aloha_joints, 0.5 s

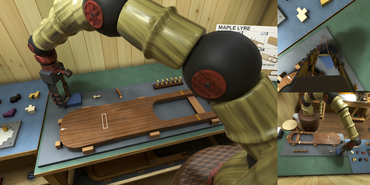R joints -44 50 16 56 1 58 -19, 583 540 59, 0 1 -100, 89 -46 -1, 51. Torso joints 254. Camera -37 298 622, 72 -14 -68, -19 -98 0
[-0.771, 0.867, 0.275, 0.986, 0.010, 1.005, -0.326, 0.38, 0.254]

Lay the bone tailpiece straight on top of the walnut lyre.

[-0.771, 0.848, 0.270, 0.994, 0.010, 1.023, -0.326, 0.31, 0.255]
